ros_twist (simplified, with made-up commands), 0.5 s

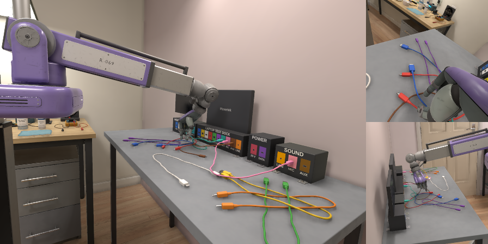R 576 57 53, -14 -22 -97, -41 90 -14, 5, tips 15 31 122, 16 64 123, 6 37 86, -9 31 78, -18 32 70. Base. Camera 262 -756 248, 35 93 -14, 94 -34 5

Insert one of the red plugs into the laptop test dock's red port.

twist: {linear: {x: -0.027, y: 0.020, z: -0.007}, angular: {x: -0.40, y: -0.16, z: -0.14}}
gripper: {position: 0.005}
thumb: {thumb_x: 0.000, thumb_y: 0.000, thumb_z: 0.000}
index: {index_x: 0.000, index_y: 0.000, index_z: 0.000}
middle: {middle_x: 0.000, middle_y: 0.000, middle_z: 0.000}
ring: {ring_x: 0.000, ring_y: 0.000, ring_z: 0.000}
little: {little_x: 0.000, little_y: 0.000, little_z: 0.000}
cmd_vel: {linear: {x: 0.000, y: 0.000}, angular: {z: 0.000}}
